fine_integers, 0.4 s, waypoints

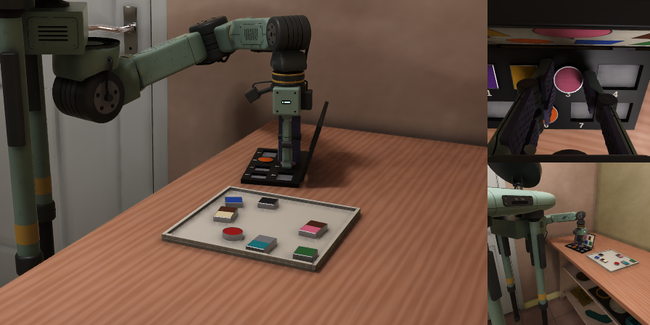R 619 -134 852, 4 -2 -100, -32 -95 1, 30. Base. Camera 297 -1476 1276, 16 94 -30, 99 -16 2
61949,-13374,85232,30872,-5010,654,3029,0,0,0

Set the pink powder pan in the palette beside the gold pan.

61949,-13374,84832,30868,-5009,653,4560,0,1,3
